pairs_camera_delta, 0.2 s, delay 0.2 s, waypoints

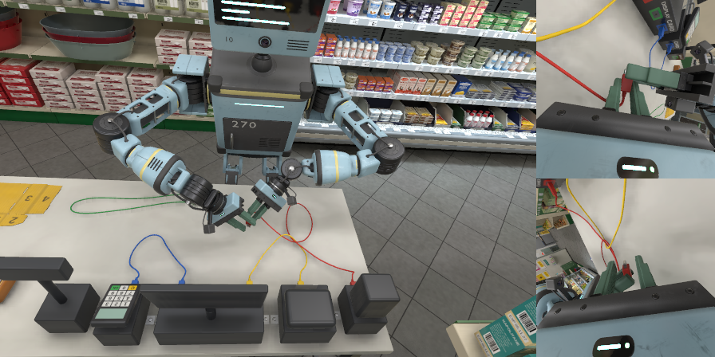R -66 146 898, 64 55 54, -77 49 41, 34. L -59 130 917, -65 76 -1, -64 -55 -54, 17. Base. Camera 1665, 9 -73 -68

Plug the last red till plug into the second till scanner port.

R: position x=-26 y=-17 z=-15 rotation rx=-0.1 ry=+0.4 rz=+0.7 grip=-1 | L: position x=+1 y=+4 z=-3 rotation rx=+0.1 ry=+1.1 rz=-1.1 grip=-17 | base forward=+0 left=+1 turn_left=+0.0
